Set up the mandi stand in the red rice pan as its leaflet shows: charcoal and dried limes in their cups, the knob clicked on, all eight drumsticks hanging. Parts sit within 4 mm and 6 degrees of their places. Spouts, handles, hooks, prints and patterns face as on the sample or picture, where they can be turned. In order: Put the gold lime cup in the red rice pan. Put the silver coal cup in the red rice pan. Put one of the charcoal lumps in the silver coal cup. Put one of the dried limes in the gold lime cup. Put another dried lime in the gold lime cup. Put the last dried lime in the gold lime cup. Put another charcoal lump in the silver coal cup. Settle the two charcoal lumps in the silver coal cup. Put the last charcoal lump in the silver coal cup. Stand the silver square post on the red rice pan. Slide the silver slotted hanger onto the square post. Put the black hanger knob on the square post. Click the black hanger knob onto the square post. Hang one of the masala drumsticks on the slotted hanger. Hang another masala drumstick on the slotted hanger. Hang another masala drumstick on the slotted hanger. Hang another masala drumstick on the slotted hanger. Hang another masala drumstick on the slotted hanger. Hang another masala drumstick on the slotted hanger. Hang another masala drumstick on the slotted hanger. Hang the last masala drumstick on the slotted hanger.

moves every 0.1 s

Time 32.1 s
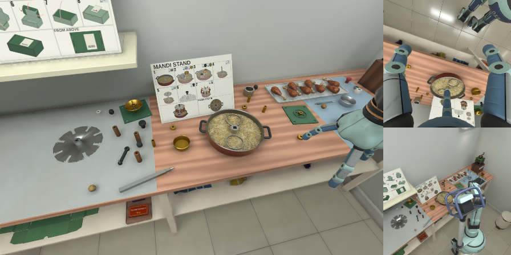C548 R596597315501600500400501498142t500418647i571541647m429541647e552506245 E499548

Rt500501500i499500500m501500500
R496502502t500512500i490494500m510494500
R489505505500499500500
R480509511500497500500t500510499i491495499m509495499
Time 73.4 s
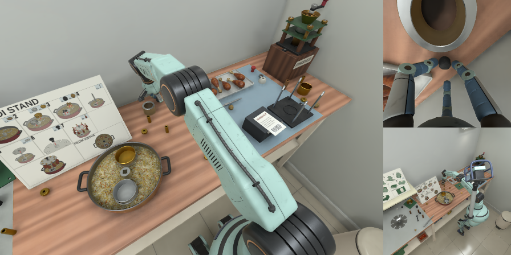C552 R458653427508595532447477582045t500471647i513513655m461523647e497570336 E468552

hold
hold
Rt500502501
hold
hold
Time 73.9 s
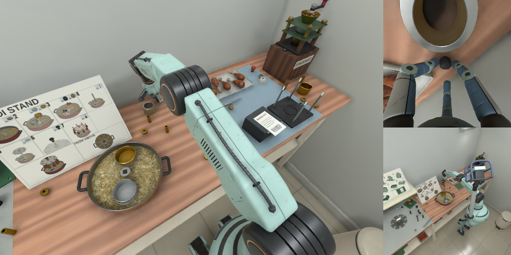C552 R458653427508595532447477582044t500473648i513513655m461523647e497570336 E468552

Rt500502501
hold
Rt500502501
Rt500502500
Rt500502500
Rt500502500
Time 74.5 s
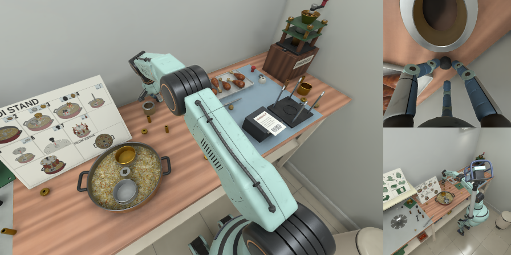C552 R458653427508595532447477582043t500476649i513513655m461523647e497570336 E468552

Rt500502500
Rt500502500
Rt500503500
hold
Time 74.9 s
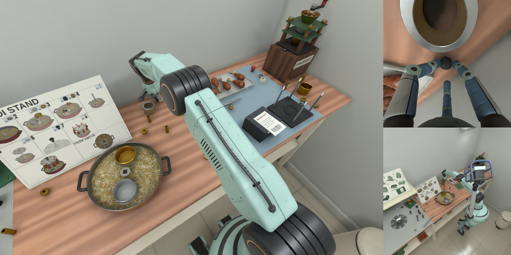C552 R458653427508595532447477582042t500477649i513513655m461523647e497570336 E468552

R500498499t500503500
R500494498
R501487495500502500500t500503500
R502479490500505500500t500503500
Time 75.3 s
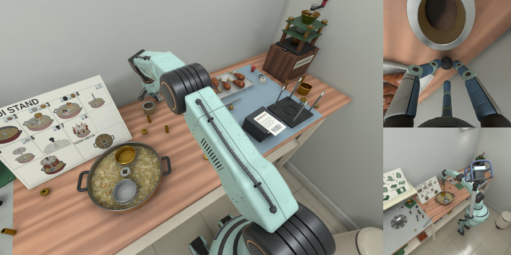C552 R459650426508595532448477582041t500479649i514514655m461523647e498567335 E468552

R503474481499510500500t500504499
R504472474499514500500t500505499
R503474469499517500500
R502476466499518500500
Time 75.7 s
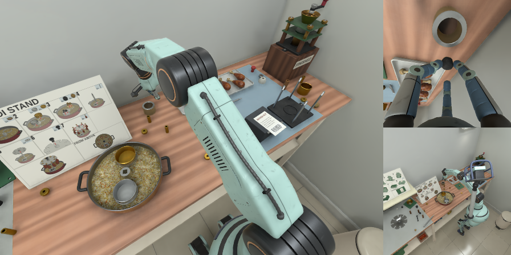C552 R460639415513595529465477591041t500482649i515515655m461522647e498554329 E468552

R501480464498518499500
R499485464498519500500
R497489463499519500500
R496491462499519499500
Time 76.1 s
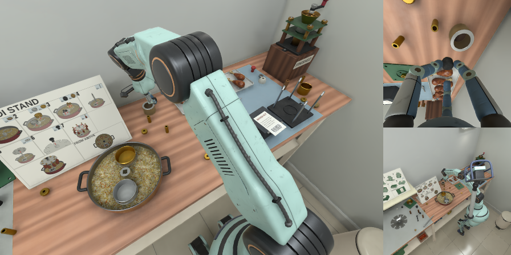C552 R460632399520595523492478597041t500482650i515516656m461522647e498543320 E468552

R493494461498518500500
R492497461498518500500
R492499461498519500500
R490501461498519500500
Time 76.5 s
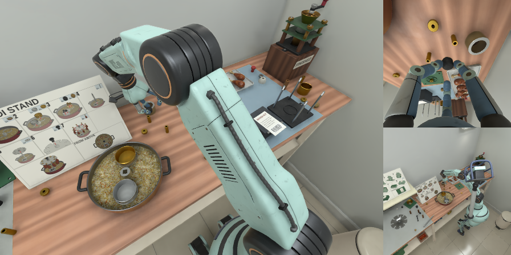C552 R457630381525596515520480596041t500482650i515516656m461522647e497538314 E468552

R490502460499519500500
R491503460499519500500
R492504461498518500500
R492504462498518500500
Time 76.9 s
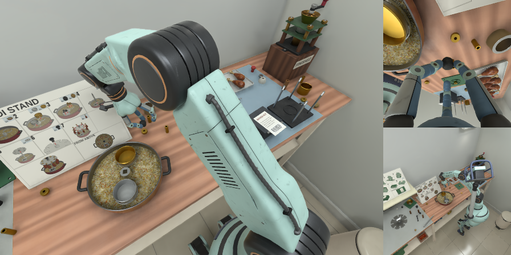C552 R452631364528596506546481587041t500482650i515516656m461522647e494535309 E468552

R494503463499519500500
R496503464499519500500
R497503465498519500500
R498502467498518500500
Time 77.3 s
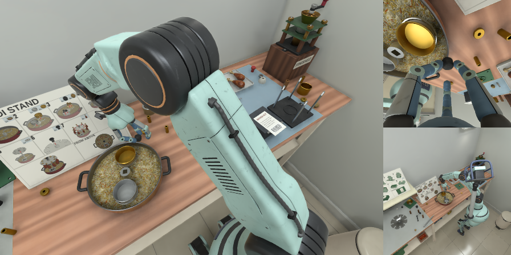C552 R450633347528596496569482570041t500482650i515516656m461522647e494533304 E468552

R499500467499518500500
R500500467499518500500
R500499467498519500500
R500499467498519500500
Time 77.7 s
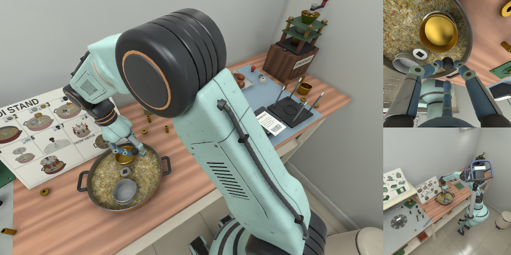C552 R449633332526596487586483549041t500482650i515516656m461522647e496529300 E468552

R499498468499518500500
R498497468499518500500
R498497466499519500500
R498498467499518500500
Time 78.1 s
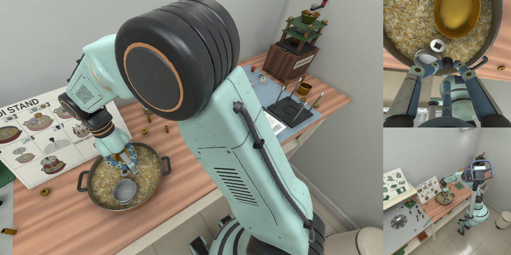C552 R448632318521596480596484523041t500482649i515516656m461522647e498524295 E468552

R497499469499517500500
R497500472499516501500
R498500475499514501500
R498501478499512500500
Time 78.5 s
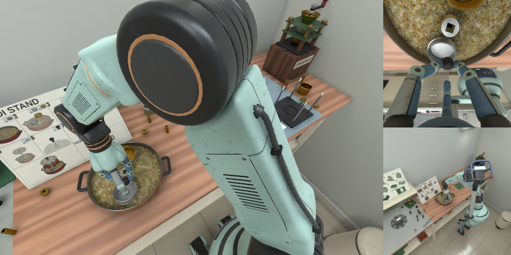C552 R447632304514596475599485499041t500482649i515516656m461522647e501521290 E468552

R498503482499509500500
R498505486499507500500
R499506491499505500500
R500507495499503500500
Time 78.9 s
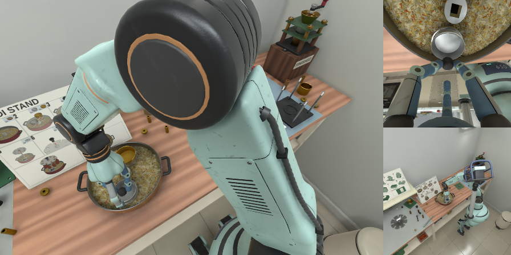C552 R446634298511595472598485488041t500482649i515516656m461522647e501520289 E468552

hold
hold
R500500500
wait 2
R500501501499498501500
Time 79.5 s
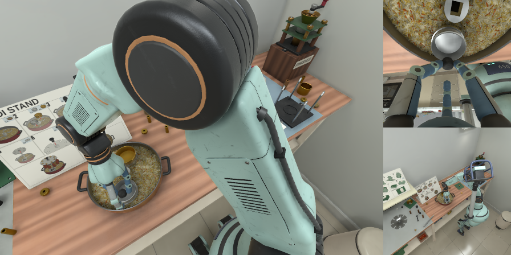C552 R446635297511595471598485487041t500482649i515516656m461522647e501520289 E468552

R500503502498497501500
R500505504496495502500
R499506504495494502500
R499508503496495502500
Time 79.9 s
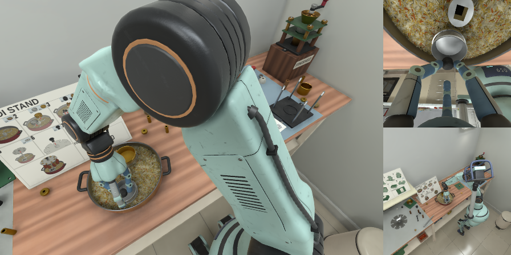C552 R446637299511594467599487494041t500482649i515516656m461522647e499522291 E468552

R500510502498497502500
R500511501499498501500
R500513500
R500512500
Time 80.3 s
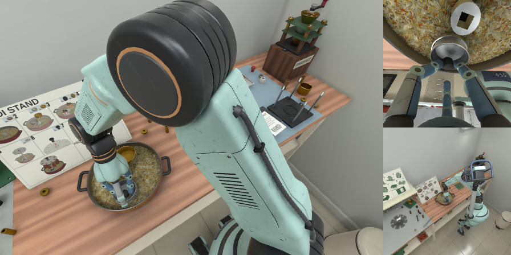C552 R446642299510593465599488498041t500482649i515516656m461522647e497525293 E468552

R501509500
R501505500
hold
hold
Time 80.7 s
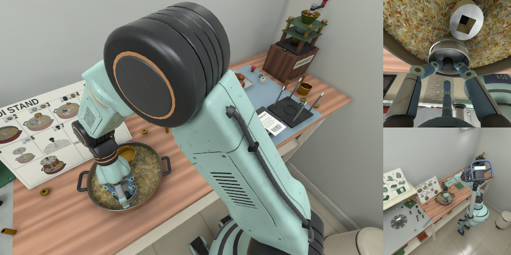C552 R446644299510593465599488498041t500482649i515516656m461522647e496526294 E468552

Rt500498500i499500500
Ri499500500
Rt500498500i500499500
Rt500498500i500499500
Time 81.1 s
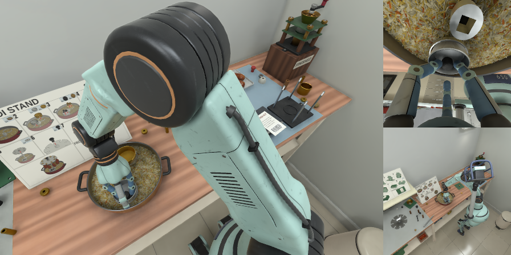C552 R446644299510593465599488498042t500480650i514516656m461522647e496526294 E468552

Rt500498500
Rt500498500
Rt500498500
Rt500498500
Rt500498500
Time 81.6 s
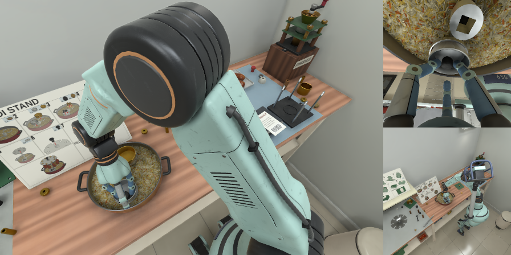C552 R446644299510593465599488498044t500477650i515515656m461522647e496526294 E468552

Rt500498499
hold
Rt500498499
Rt500500498
R500498500
R501496500
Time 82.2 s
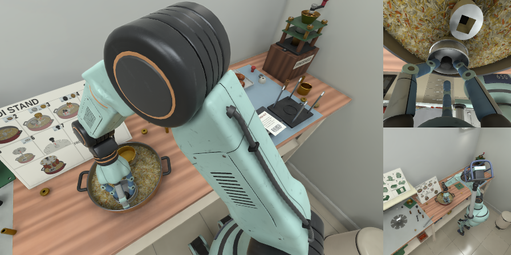C552 R446644299510593465599488498045t500475647i515515656m461522647e496526294 E468552

R501492500
R500488500
R499483500
R501481502
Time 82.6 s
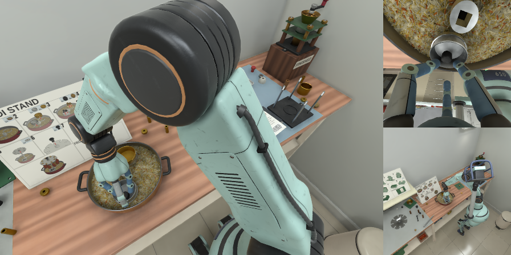C552 R446639299510593466599488498045t500475647i515515656m461522647e498523292 E468552

R509483511500501500500
R517488521
R525494531500501499500
R530498537501502499500
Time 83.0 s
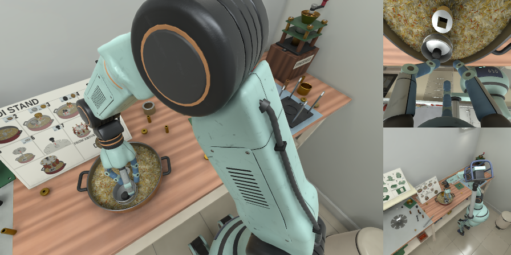C552 R453633308510593466599488497045t500475647i514515656m461522647e504520294 E468552

R533502539501502500500
R533503539501502500500
R534503540
R533502539501501500500
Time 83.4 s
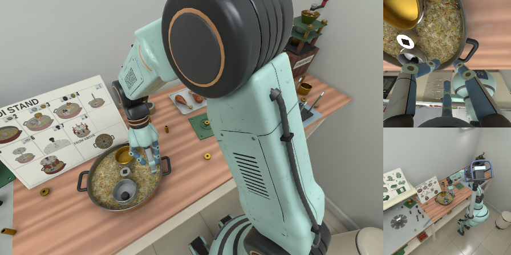C552 R468634325509594466599489493045t500475647i515515656m461522647e510520300 E468552

R533502539501502500500
R534502538502502499500
R534502537502502499500
R535502538
